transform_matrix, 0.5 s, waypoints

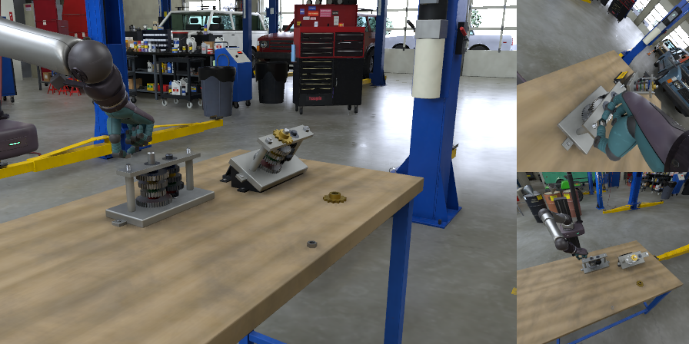R 636 63 1000, 1 0 -100, -25 97 0, 5, tips 18 32 107, 18 60 108, 7 45 63, -10 43 56, -22 42 51. Base. Camera 1447 -638 1256, -54 80 -27, 83 56 0
matrix: -0.969 -0.248 0.005 0.636 -0.248 0.969 0.003 0.063 -0.006 0.001 -1.000 1.000; gripper: 0.005; thumb: 0.018 0.032 0.107; index: 0.018 0.060 0.108; middle: 0.007 0.045 0.063; ring: -0.010 0.043 0.056; little: -0.022 0.042 0.051
base: 0.000 0.000 0.000

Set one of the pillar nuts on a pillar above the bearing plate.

matrix: -0.969 -0.249 0.005 0.636 -0.249 0.969 0.003 0.064 -0.006 0.001 -1.000 0.979; gripper: 0.000; thumb: 0.018 0.041 0.102; index: 0.020 0.051 0.103; ring: -0.010 0.042 0.056; little: -0.022 0.042 0.050
